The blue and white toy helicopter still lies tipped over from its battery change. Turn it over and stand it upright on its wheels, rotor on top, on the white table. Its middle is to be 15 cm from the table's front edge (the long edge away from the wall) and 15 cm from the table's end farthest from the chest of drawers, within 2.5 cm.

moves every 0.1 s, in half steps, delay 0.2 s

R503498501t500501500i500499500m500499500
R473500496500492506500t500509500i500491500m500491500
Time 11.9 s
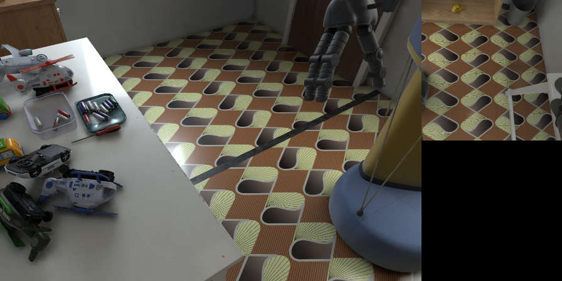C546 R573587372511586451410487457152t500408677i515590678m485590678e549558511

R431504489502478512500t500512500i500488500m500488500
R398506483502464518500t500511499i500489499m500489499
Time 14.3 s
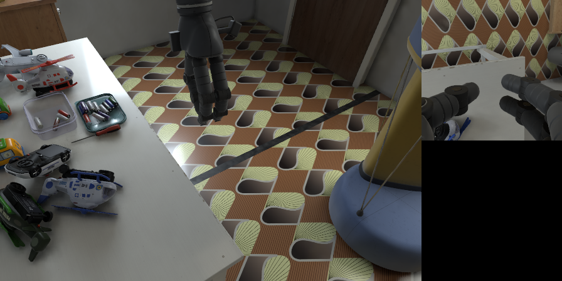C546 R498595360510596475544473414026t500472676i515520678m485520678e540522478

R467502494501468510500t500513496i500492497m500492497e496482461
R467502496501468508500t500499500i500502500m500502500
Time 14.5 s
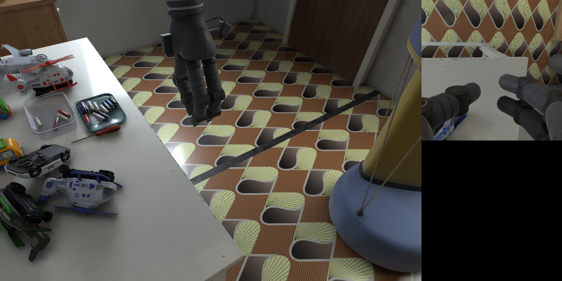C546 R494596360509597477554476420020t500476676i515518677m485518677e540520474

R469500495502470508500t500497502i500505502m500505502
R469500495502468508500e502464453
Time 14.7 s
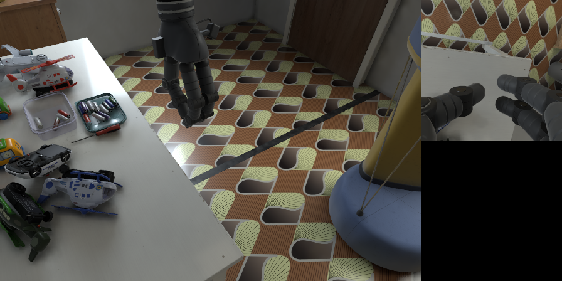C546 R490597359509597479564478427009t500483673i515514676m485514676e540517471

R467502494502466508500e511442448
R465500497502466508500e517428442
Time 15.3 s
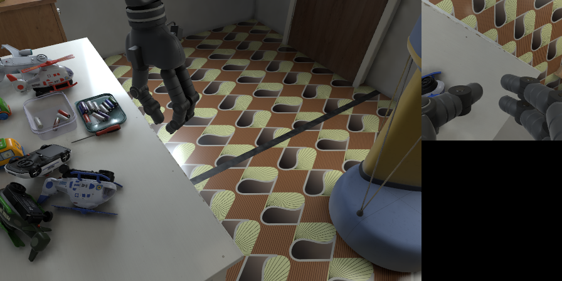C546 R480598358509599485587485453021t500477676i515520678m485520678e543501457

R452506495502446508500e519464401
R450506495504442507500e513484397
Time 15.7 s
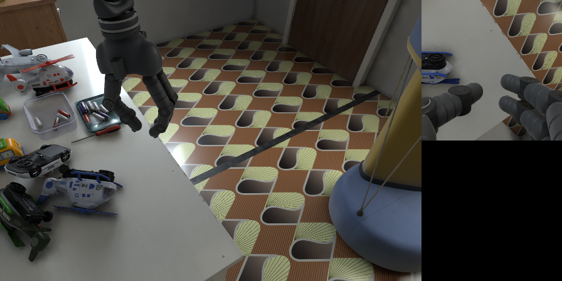C546 R468601356508599493599491493021t500477676i515520678m485521678e548490434

R449510493504440505500
R452510495505440503500
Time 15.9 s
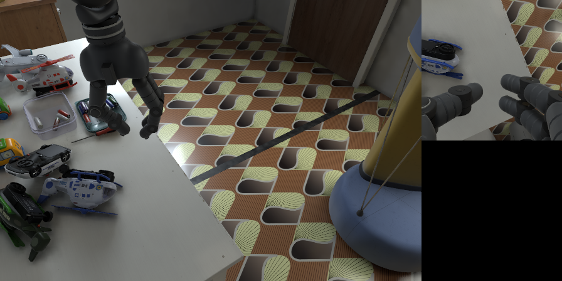C546 R462602355508600496599493515021t500477676i515520678m485521678e549489423

R454512494505438503500
R456512495505438503500
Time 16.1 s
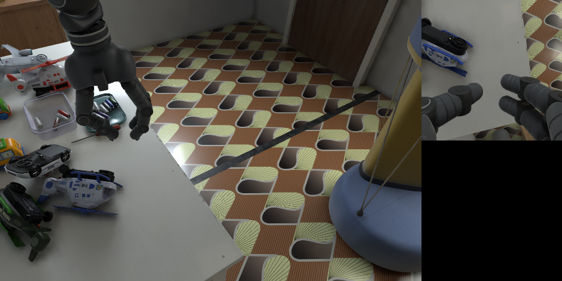C546 R457603354508600500593493536021t500477676i515521678m485521678e551490413

R457514497504438501500
R459514497506440498500
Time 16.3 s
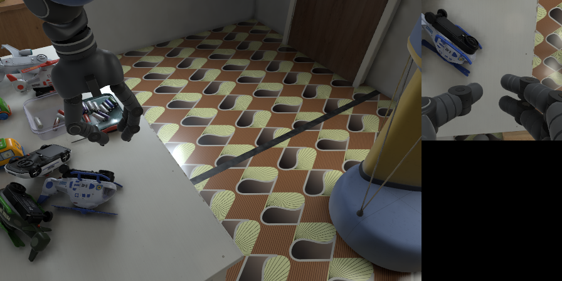C546 R452605353507600504582492556021t500477676i515521678m485521678e552493404

R461518496506440498500
R465520497506440498500
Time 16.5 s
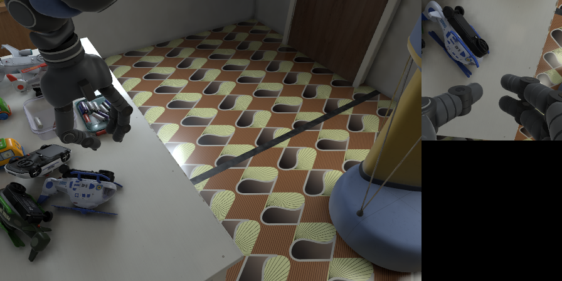C546 R447607353507599508568489573021t500477676i515521678m485521678e553497396

R468522500505438496500
R471528501504444494500
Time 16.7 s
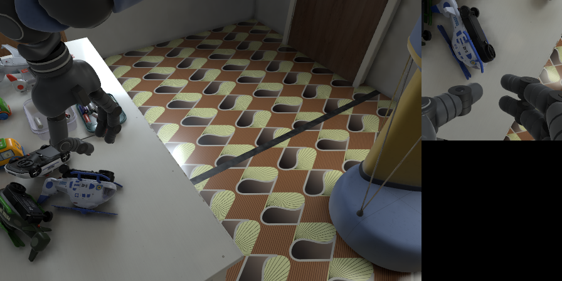C546 R443610352506599512550487586021t500477676i515521678m485521678e553502390

R478536503504454494500
R487534504503468497500
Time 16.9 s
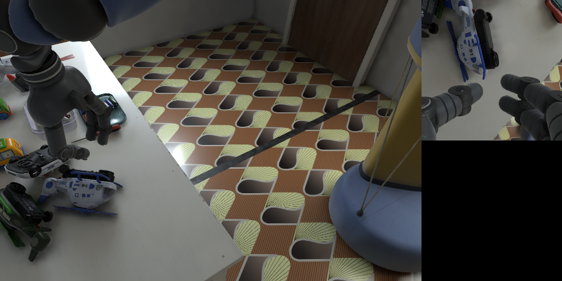C546 R439613352506599515530484594021t500477676i515521678m485521678e552508386

R497516503500484500500
hold
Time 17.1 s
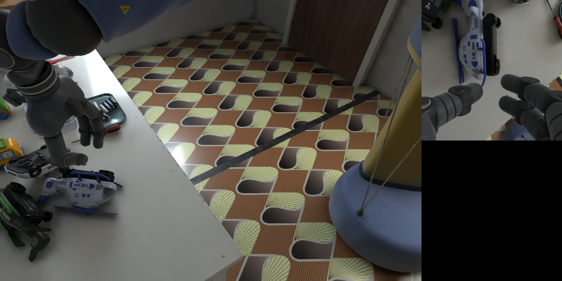C546 R437617353505598518518481597021t500477676i515521678m485521678e552512384

hold
hold
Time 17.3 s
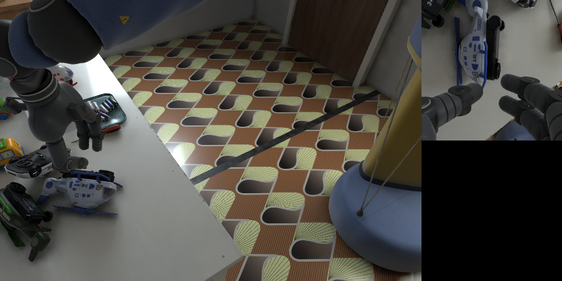C546 R437617353505598518515482597021t500477676i515521678m485521678e552512384

hold
hold
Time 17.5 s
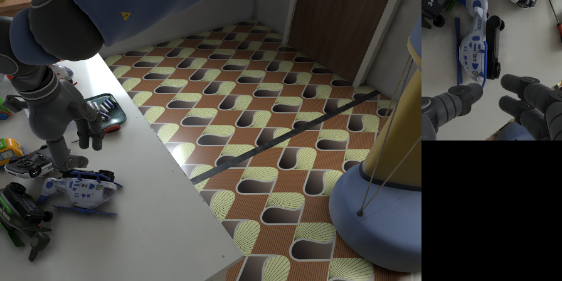C546 R437617353505598517516482597021t500477676i515521678m485521678e552512384

R505496503
hold
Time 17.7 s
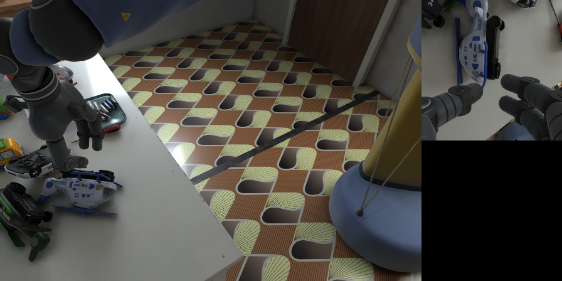C546 R437618353505598517516482597021t500477676i515521678m485521678e552512384

hold
R505494503
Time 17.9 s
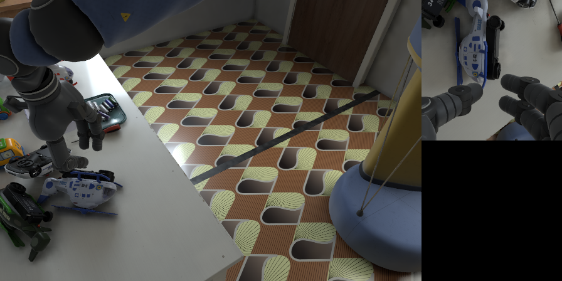C546 R437618353505598517516482597021t500477676i515521678m485521678e552512384

hold
R503494501
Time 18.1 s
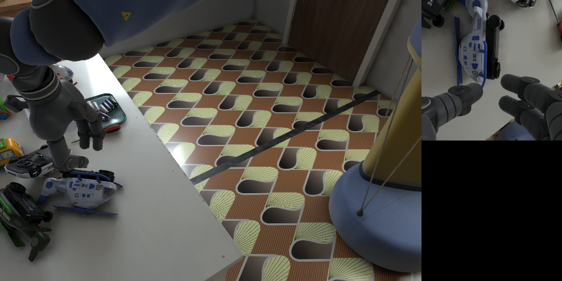C546 R437617353505598517516482597021t500477676i515521678m485521678e552511384

R486484496498498501500
R472478490496496501500
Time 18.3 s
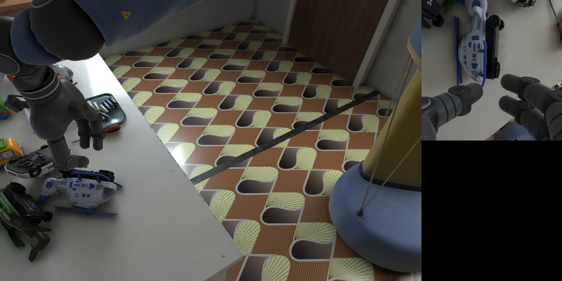C546 R437617353505598517516482597021t500477676i515521678m485521678e552511384

R473506494498496501500
R486544502
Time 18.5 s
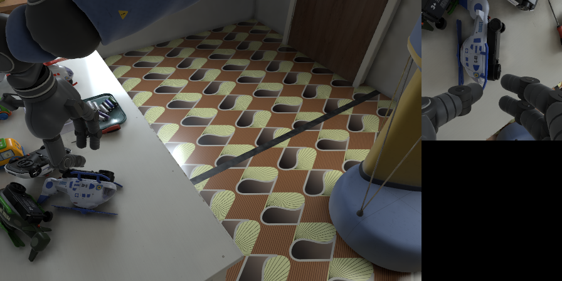C546 R434615352504599516515483597021t500477676i515521678m485521678e551515384

R498564507
R503558510
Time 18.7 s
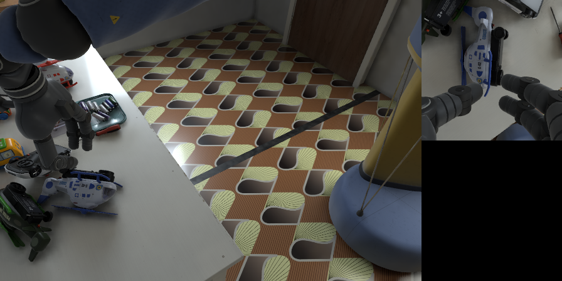C546 R432620352504599517514483598021t500477676i515521678m485521678e549521384

R508548510
R506540511
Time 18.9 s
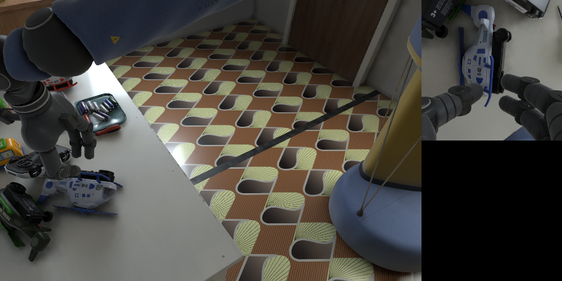C546 R432627352504599517514483598021t500477676i515521678m485521678e548524384

R504532507e490532509
R506526506
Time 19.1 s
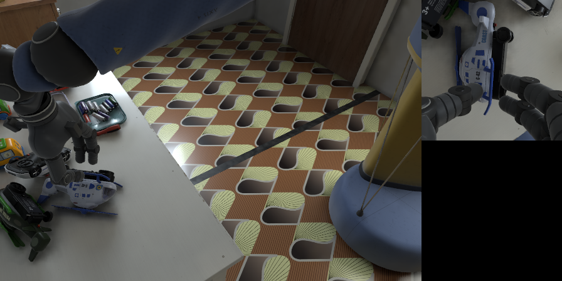C546 R432631353504599516514483598021t500477676i515521678m485521678e547525385

R511514507
hold
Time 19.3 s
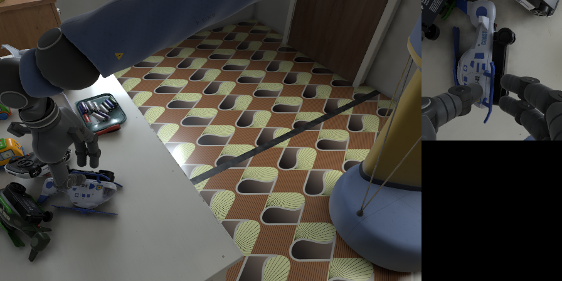C546 R432634354504598517514483598021t500477676i515521678m485521678e547525385

hold
R504496501
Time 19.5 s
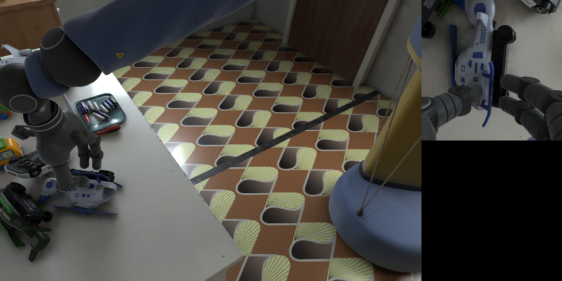C546 R432635354504599517514483598021t500477676i515521678m485521678e547525385

Rt500503500i500496500m500496500
Rt500504500i500495500m500495500
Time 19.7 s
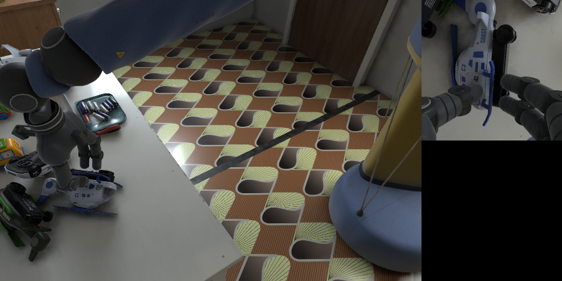C546 R432635354504599516514483598021t500477676i515521678m485521678e547525385

R507496502t500504500i500495500m500495500
R507496502t500504500i500495500m500495500
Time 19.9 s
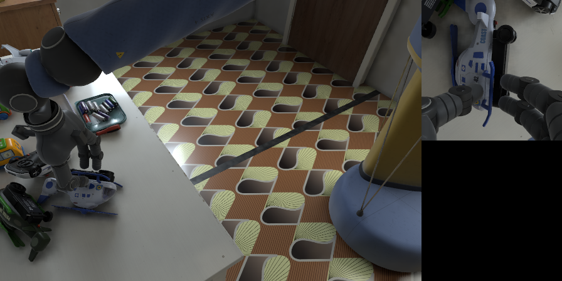C546 R432635354504599516514483598016t500479676i515518678m485518678e547525385

Rt500504500i500495500m500495500
Rt500504500i500495500m500495500
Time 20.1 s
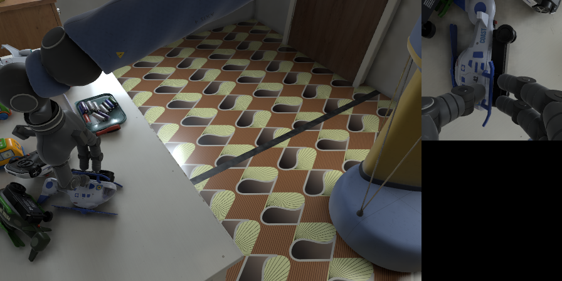C546 R432635354504599516514483598011t500482676i515515678m485515678e547524385

Rt500504501i500494500m500494500
Rt500504501i500494500m500494500
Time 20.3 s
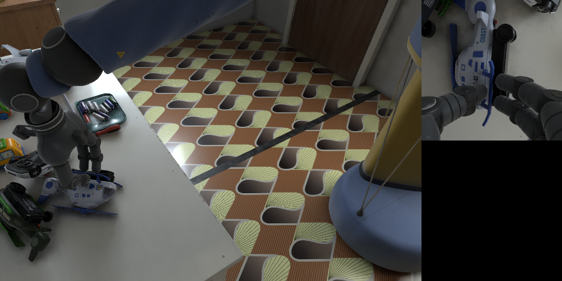C546 R432635354504599516514483598006t500484676i515512678m485512678e547524385

Rt500501500i500499500m500499500
Rt500506496i500495497m500495497
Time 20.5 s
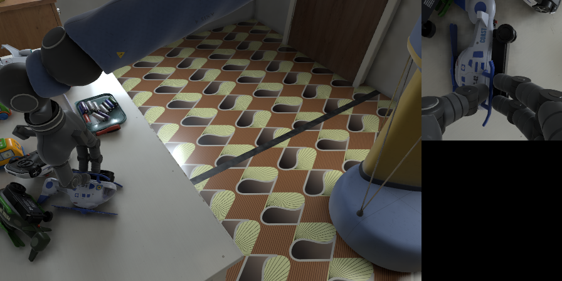C546 R432635354504599516514483598001t500486678i515510679m485510679e547524385

Rt500513493i500490495m500490495
Rt500519491i500486493m500486493
R504492501
